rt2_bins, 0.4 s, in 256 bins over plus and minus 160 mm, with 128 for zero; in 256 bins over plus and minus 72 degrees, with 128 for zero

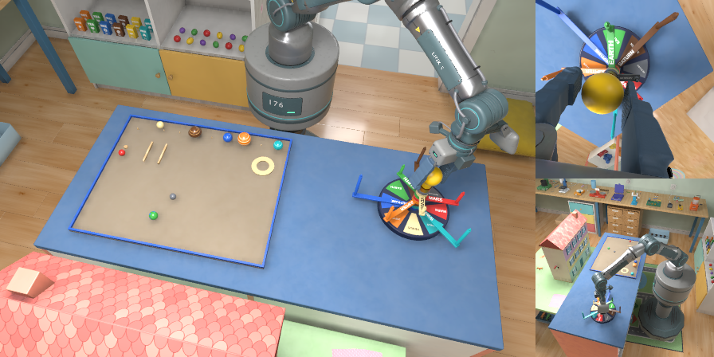R 499 487 158, -1 0 -100, -50 87 0, 63. Base. Camera 1154 190 1009, -54 -14 -83, -22 97 -1

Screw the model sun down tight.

0 118 112 128 129 128 209 77 128 128 128
